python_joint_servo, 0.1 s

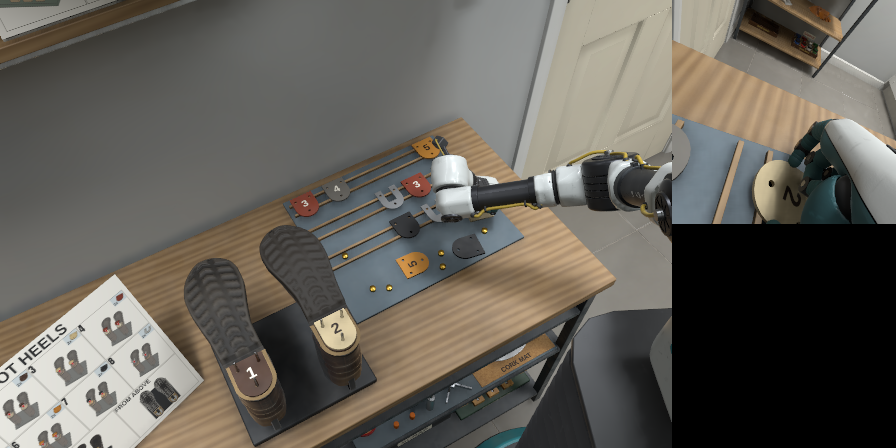R joints -11 46 76 29 -99 160, 171 -616 795, 7 -12 -99, -97 -24 -3, 34, tips 15 13 112, 15 81 112, 6 44 72, -10 40 64, -21 39 58. Torso joints 439. Base. Camera 435 265 1956, 5 -59 -81, -100 2 -7
arm.servo_j([-0.199, 0.797, 1.326, 0.500, -1.726, 2.797])
arm.gripper.move(0.034)
arm.move_thumb(0.015, 0.013, 0.112)
arm.move_index(0.015, 0.081, 0.112)
arm.move_middle(0.006, 0.044, 0.072)
arm.move_ring(-0.010, 0.040, 0.064)
arm.move_little(-0.021, 0.039, 0.058)
torso.move(0.439)
base.move(0.000, 0.000, 0.000)

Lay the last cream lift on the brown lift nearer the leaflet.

arm.servo_j([-0.196, 0.795, 1.321, 0.498, -1.724, 2.795])
arm.gripper.move(0.018)
arm.move_thumb(0.016, 0.018, 0.111)
arm.move_index(0.016, 0.075, 0.111)
arm.move_middle(0.006, 0.044, 0.069)
arm.move_ring(-0.010, 0.040, 0.061)
arm.move_little(-0.020, 0.040, 0.056)
